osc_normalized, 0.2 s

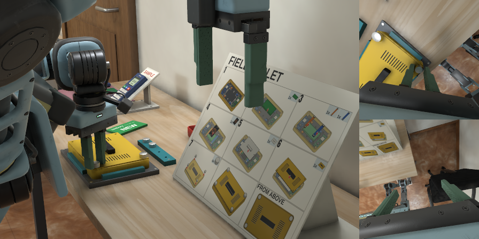R 364 -404 1102, -1 -1 -100, 0 -100 1, 110. L 350 156 812, 0 0 -100, -88 -48 0, 25. Base. Camera 21 -1011 1283, 40 87 -31, 90 -43 -3

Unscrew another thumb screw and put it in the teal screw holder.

[0.000, 0.000, 0.000, 0.000, 0.000, 0.000, -1.00, -0.001, -0.001, 0.001, -0.001, 0.002, -0.651, 0.54, 0.000, 0.000, 0.000]
